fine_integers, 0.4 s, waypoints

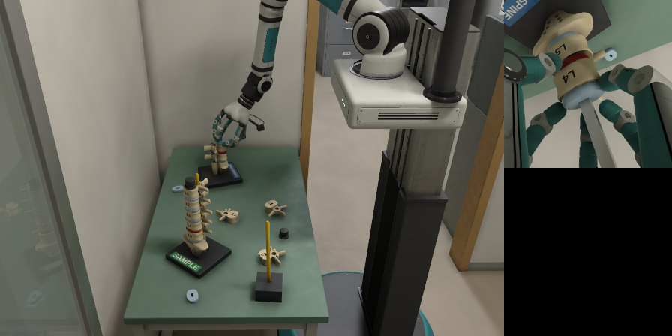R 520 -260 905, 56 20 -80, 74 30 60, 44, tips 0 -53 147, 29 -9 147, 12 16 146, -10 14 146, -31 -10 148. Base. Camera 396 1250 1679, 1 -86 -51, -100 -1 0
52007,-25980,90506,15029,22082,7127,4401,0,-5264,14679,2875,-891,14699,1213,1575,14648,-1001,1435,14641,-3052,-1005,14778,0,0,0

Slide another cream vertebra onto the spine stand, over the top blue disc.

52007,-25983,90503,15030,22078,7131,6879,0,-6207,14678,4503,-1404,14699,2206,3008,14643,-2091,2876,14633,-4477,-1410,14676,-18,-15,0
